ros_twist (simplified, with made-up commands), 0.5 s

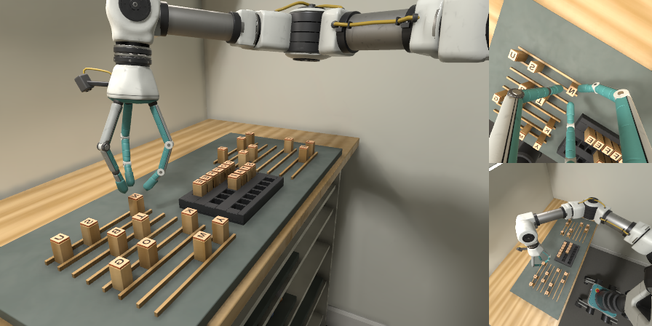R 596 -9 85, 0 16 -99, 1 -99 -16, 32, tips 0 -23 200, 20 11 200, -19 11 199. Base. Camera 154 386 339, 45 -82 -36, -88 -48 -1

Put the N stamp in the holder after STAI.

twist: {linear: {x: -0.001, y: 0.016, z: -0.047}, angular: {x: 0.00, y: 0.00, z: 0.00}}
gripper: {position: 0.024}
thumb: {thumb_x: 0.000, thumb_y: 0.012, thumb_z: 0.000}
index: {index_x: -0.010, index_y: -0.006, index_z: -0.001}
middle: {middle_x: 0.010, middle_y: -0.005, middle_z: -0.001}
cmd_vel: {linear: {x: 0.000, y: 0.000}, angular: {z: 0.000}}
